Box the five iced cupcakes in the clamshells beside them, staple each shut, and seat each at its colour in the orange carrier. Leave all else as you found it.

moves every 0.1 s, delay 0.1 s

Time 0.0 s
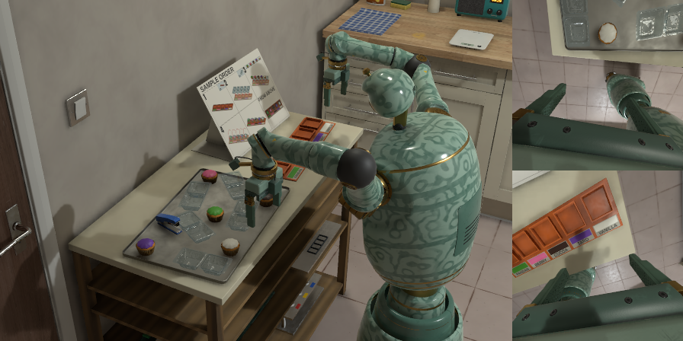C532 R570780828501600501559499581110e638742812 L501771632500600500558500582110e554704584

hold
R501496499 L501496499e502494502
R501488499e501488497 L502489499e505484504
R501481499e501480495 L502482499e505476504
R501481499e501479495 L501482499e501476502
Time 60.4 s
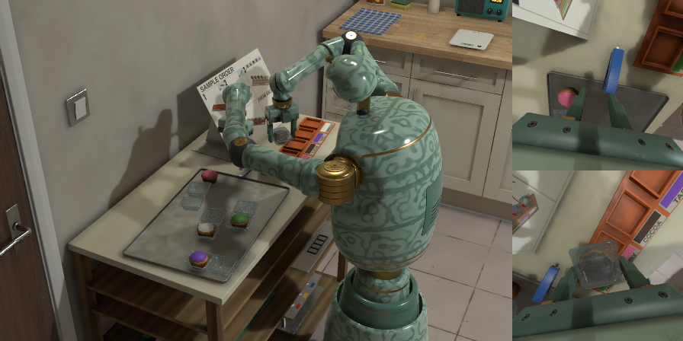C532 R519798785500600500594500534074e579722819 L474799755496599491591500459038e487756691

L452510484507502498500
L463507487505501499500
L474505491503501499500
L486502495
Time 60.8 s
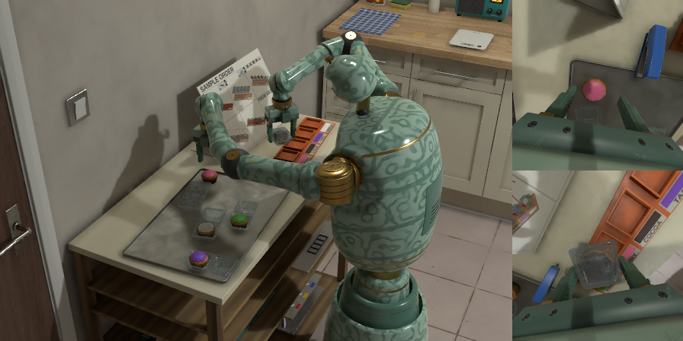C532 R519798785500600500594500534074e579722819 L457802749500600499590500457076e483761683

hold
hold
hold
L503510499501500500500
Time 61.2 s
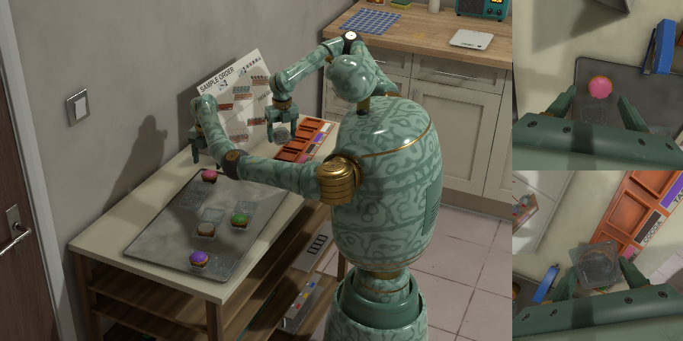C532 R519798785500600500594500534074e579722819 L454803748500600499590500457076e482761683

L505520498501499500500
L505522499
L502519499
L501514500
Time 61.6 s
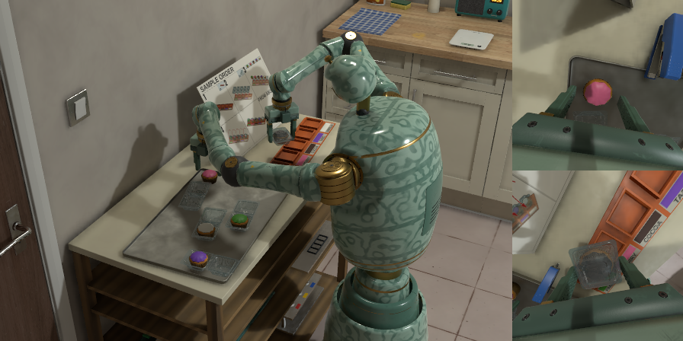C532 R518798785500600500594500534074e579722819 L456810748500600500590500457076e482766681

L500509500
L500504500
hold
hold
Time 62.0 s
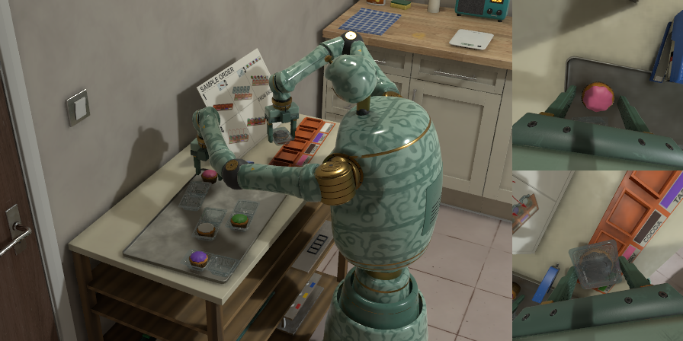C532 R519798785500600500594500534074e579722819 L456814748500600500590500457076e483768681

L501499499501500500477
hold
L500500499500500500500
hold
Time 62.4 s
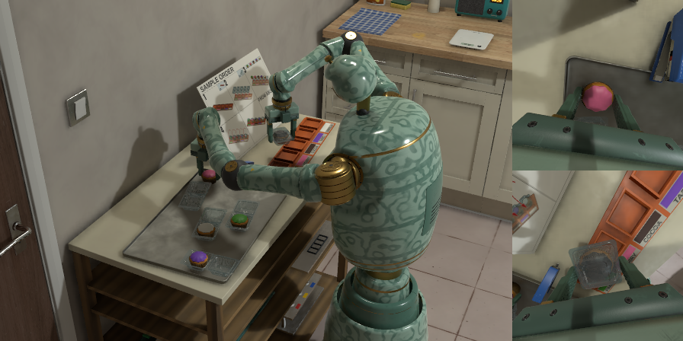C532 R519798785500600500594500534074e579722819 L456814747500600501590500457055e482769680

hold
L501500500
L501499500500500500497
hold
hold
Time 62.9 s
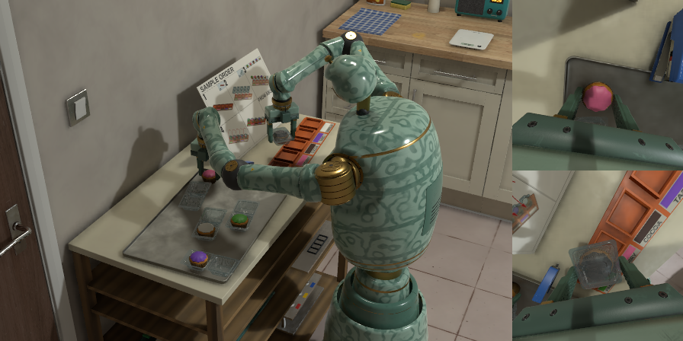C532 R519798785500600500594500534074e579722819 L456814747500600500590500457052e483769680

hold
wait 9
R496492495500493500500 L500487500
R491486489500485500500 L500475497500501500500e498490499
R484489481500474500500 L494474481500507501500
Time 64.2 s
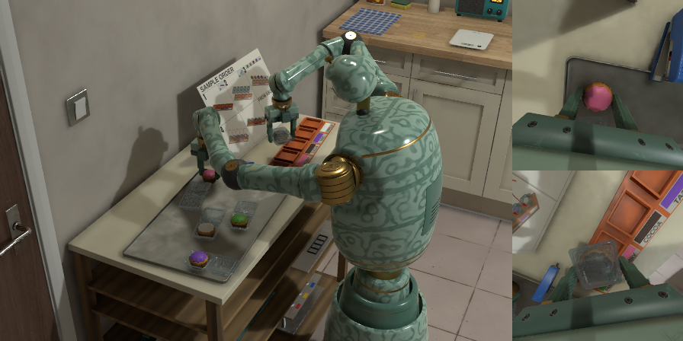C532 R518797784500600500593500537074e578722818 L456812748500600500590500457051e482768681

R479496474500464500500 L487482463500514501500
R475500470500458500500 L482491450500519500500
R474500468500457500500 L480496444499522500500
R475499469500458500500 L480499443499523500500
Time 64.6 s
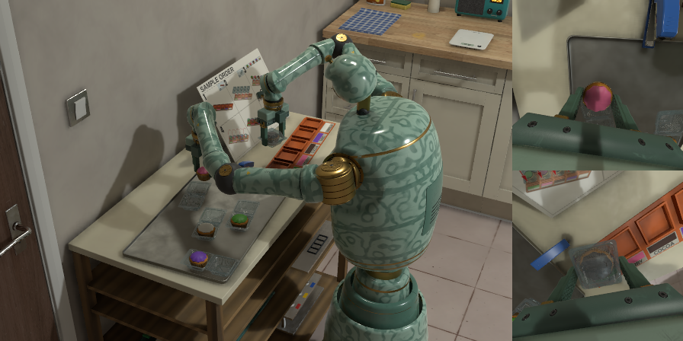C532 R509794775501600500565500576074e568723814 L451804735499600501582501442051e477767669

R475499470500458501500 L481500445499522500500
R475500470499457501500 L485500455500517500500
R475500469500457500500 L489500468500512500500e499507477
R475499470500457500500 L495500484499506500500
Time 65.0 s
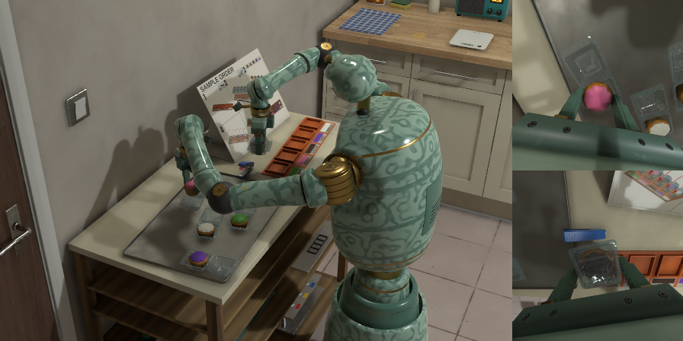C532 R499794762500600500509500600074e554728806 L444804713500600501561501421051e474770650

R475499470500458501500 L499500495499502500500
R475500470499458501500
R475500470500457501500
R475500470500457501500
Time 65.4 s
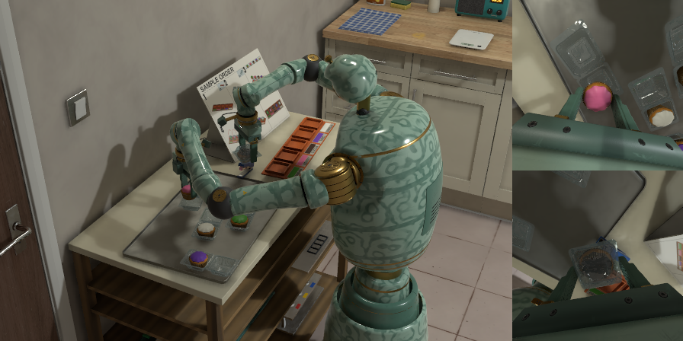C532 R488794749501600500449501586074e542735796 L442804709500600500556500417051e474771647

R476504471500459501500
R482524478500470501500
R489542487500482501500
R495544495500491501500
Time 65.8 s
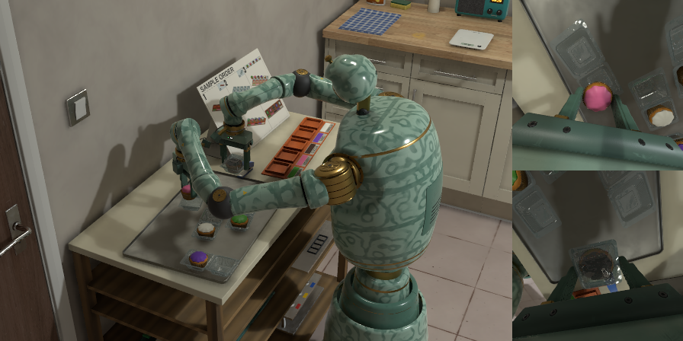C532 R478798737501600500411501546074e533744783 L442804709500600500557500418051e474771648

R499533499
R501518501
hold
R500500500
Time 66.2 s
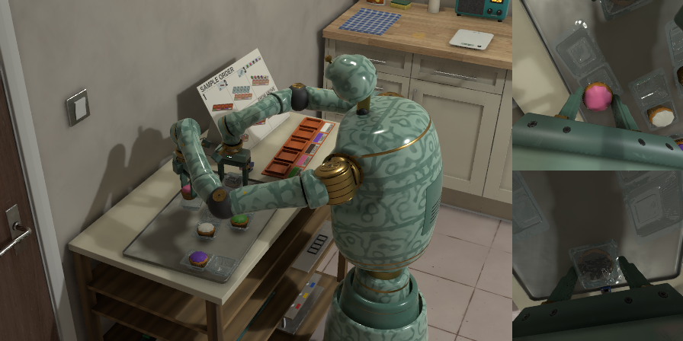C532 R477813736500600500408500538074e532754782 L442804709500600500557500418051e474771648

hold
hold
R504500509 L504506500
R507502517 L507513500
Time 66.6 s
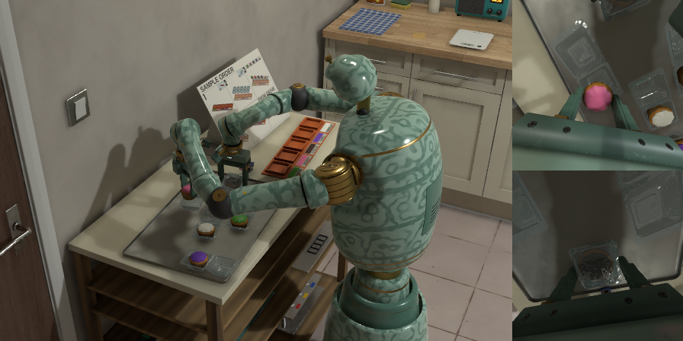C532 R477813736500600500408500539074e532755782 L442804709500600500557500418051e474771648

R507503517 L506516500
R506502513 L502514500
R505501510 L501510500
R504501508500500500510 L501507500500500500513
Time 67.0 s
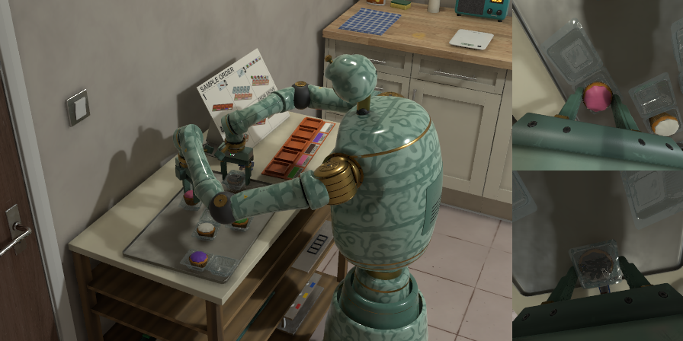C532 R479814742500600500408500539074e535755788 L444810709500600500557500418051e475775647

hold
R501499501
hold
hold
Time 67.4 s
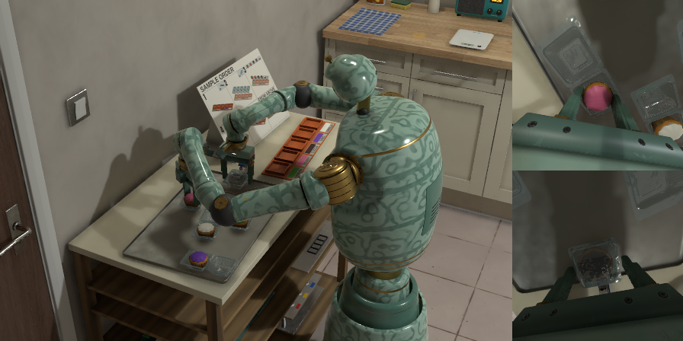C532 R480815744500600500408500539084e536756790 L444812709500600500557500418051e475777647

hold
hold
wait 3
L500498500
L501488499
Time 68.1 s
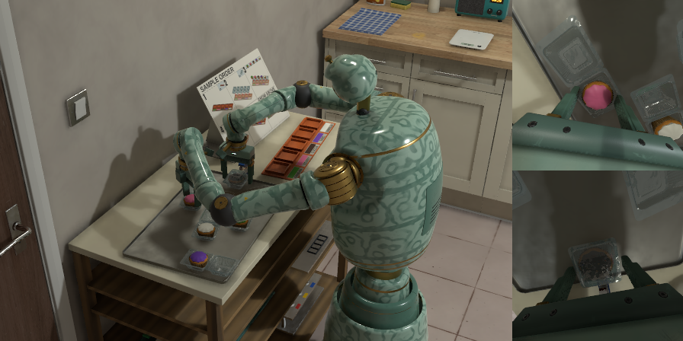C532 R480814744500600500408500539084e536755790 L444812709500600500557500418064e475777647

R501498500 L503477496
R501490500 L511474483
R501480500 L521477469
R503469503499500500500 L527484459
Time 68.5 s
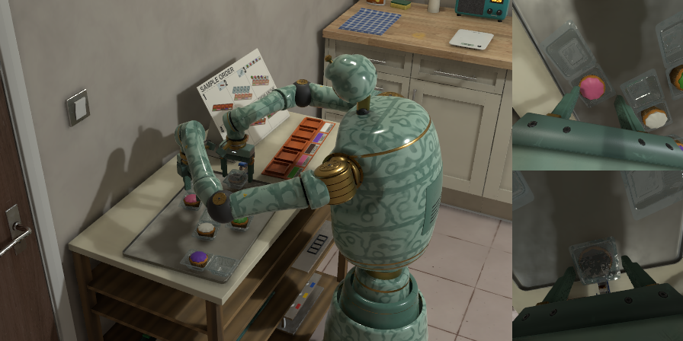C532 R480812745500600500408500539084e536755790 L447804705499600500557500418064e474771643

R505464508497500501500 L529491457e505494452
R510473520493500503500 L525496465e507498462
R515487529491500504460 L518498475
R514495528492500503460 L509498488
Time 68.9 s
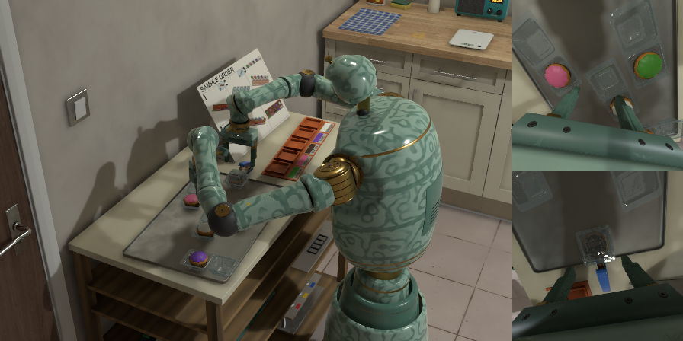C532 R483800750497600493408499539081e540748796 L457800689499600501557501418064e476768624

R510498520494500502460 L504500495
R505499509497500501460
R502500503499500500474 L500500499
hold
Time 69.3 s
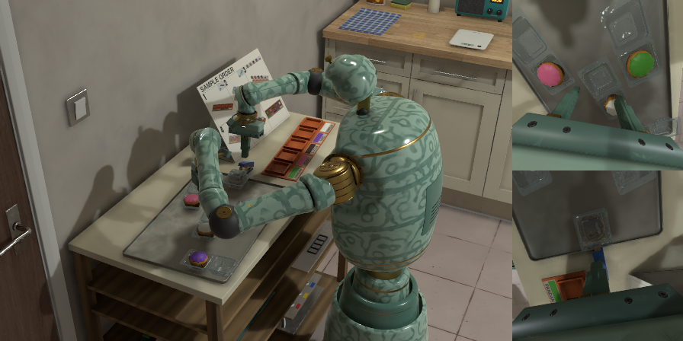C532 R486799757494599486408499539000e549751806 L459800687500600500557500418064e477767620

hold
R499509501500501500500
R497519502500502500500
R496521498
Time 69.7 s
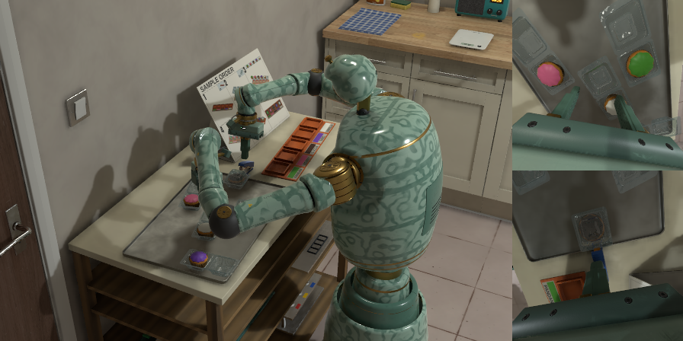C532 R486802758494599486408500540000e549752806 L459800687500600500557500418064e477767620

R496517494
R497514493
R498514495
R499515496
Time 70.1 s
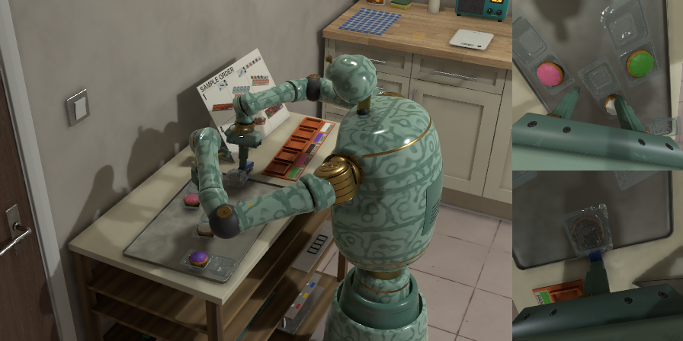C532 R484808756494599486409500540000e547756804 L459800687500600500557500418064e477767620

R499517496
R500510498499500499500
R501500501
R503492504499500499500
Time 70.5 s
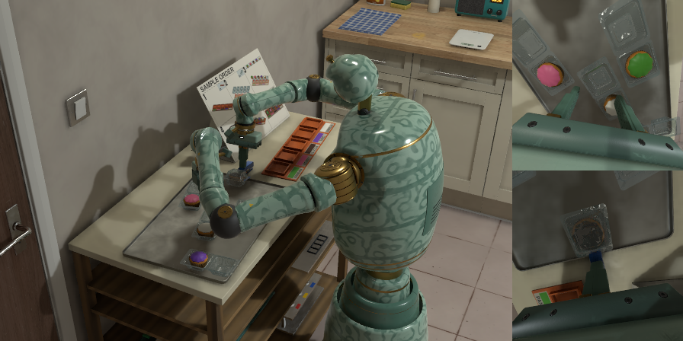C532 R484808756494599487409500540000e547757804 L459800687500600500557500418064e477767621

R503485504500500500500
R499484494503500499500
R494488481505500498500
R490492474507500497500
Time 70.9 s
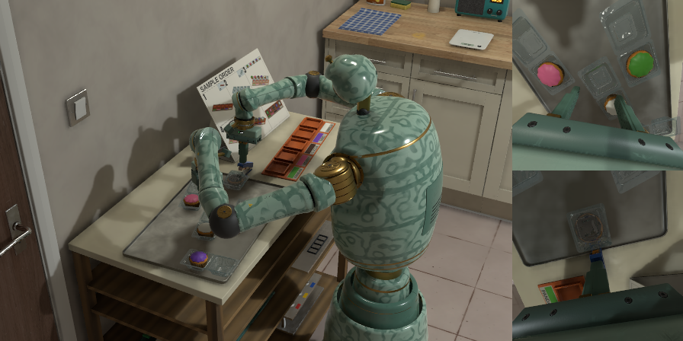C532 R484803755495599489408500540000e546753804 L459800687500600500557500418064e476767620

R489493474507500497540
R490493477506500498540
R493494480505500498540
R496496488503500499540
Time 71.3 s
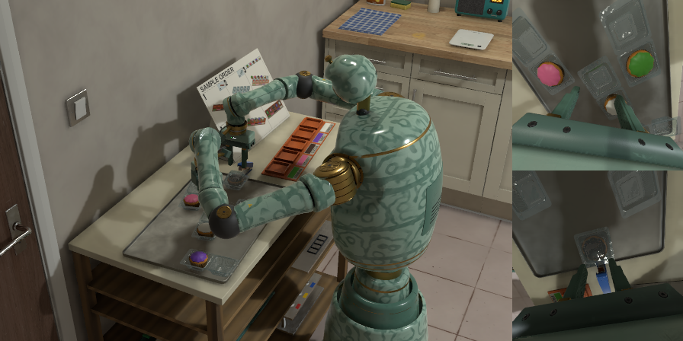C532 R480801745500600498409500540049e537747791 L459800687500600500557500418064e476767620

R499499496501500500539
hold
hold
hold
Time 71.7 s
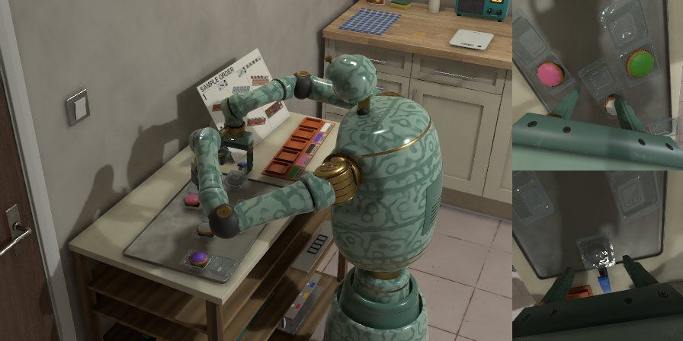C532 R479800743500600500408500540088e535746788 L459800687500600500557500418064e477767620

R500499499
hold
hold
hold
R500512498
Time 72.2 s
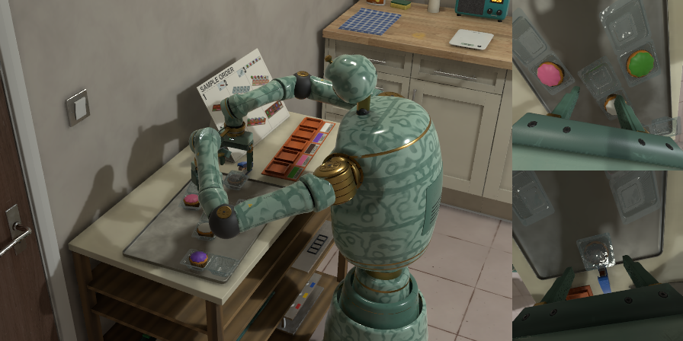C532 R479800743500600500408500540088e535746787 L459800687500600500557500418064e477767620

R499524495500499500500
R499529496
R499526498
R500519499
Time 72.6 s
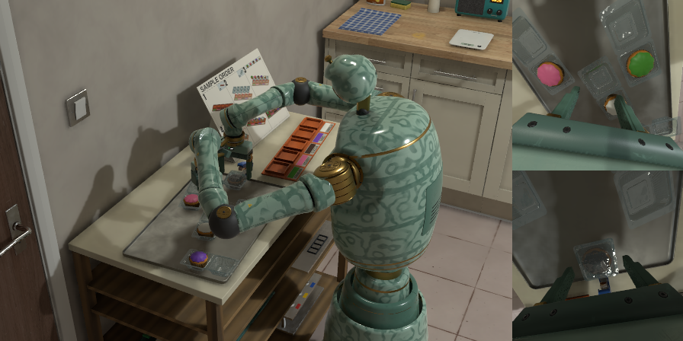C532 R478809741501600500408500539088e535751786 L459800687500600500557500418064e477767620

R501511500500500501483
R501504500
R501501500500500500500
hold
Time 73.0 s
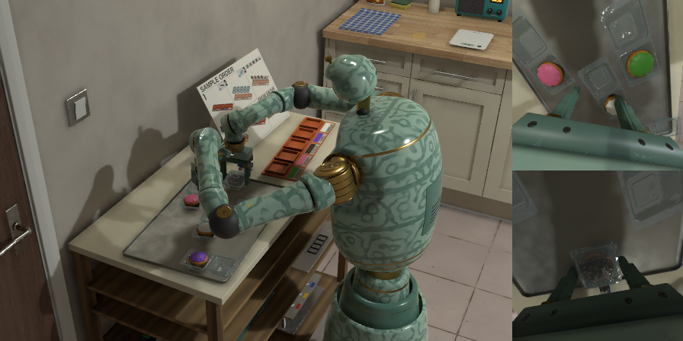C532 R478814741500600500408500539073e535755787 L459800687500600500557500418064e477767620

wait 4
R500499499
R498494494
R496485490 L500499502500501500500
R496468491 L499500511500505500500
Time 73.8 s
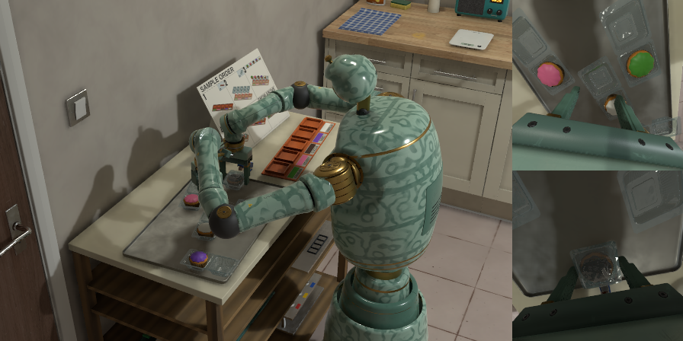C532 R478812740500600500408500539073e534754786 L459800687500600500557500418064e477767620

R501457497500502500500 L498501524500509500500e494497522
R513463515500510500500 L496501539500515500500
R526477532500520500500 L494501550500519501462
R535490543500527500500 L494503557500521501500
